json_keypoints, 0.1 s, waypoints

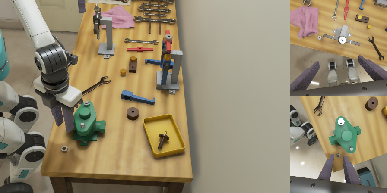R 279 -484 112, 1 0 -100, 61 -79 0, 29. L 441 -4 237, 0 0 -100, 0 -100 0, 128. Base. Camera 249 -1085 863, 30 62 -73, 93 -36 7
{"right": {"points": [278.8, -484.6, 232.3, 264.3, -464.5, 112.3, 294.5, -503.6, 112.3]}, "left": {"points": [441.0, -3.5, 357.1, 441.2, -77.8, 237.3, 440.9, 70.2, 237.0]}, "base": [0.0, 0.0, 0.000]}

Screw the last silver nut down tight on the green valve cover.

{"right": {"points": [262.8, -499.9, 163.1, 241.7, -486.3, 43.2, 283.4, -512.7, 43.0]}, "left": {"points": [440.8, -3.9, 357.2, 441.0, -78.0, 237.3, 440.7, 70.0, 237.2]}, "base": [0.2, -0.1, 0.000]}
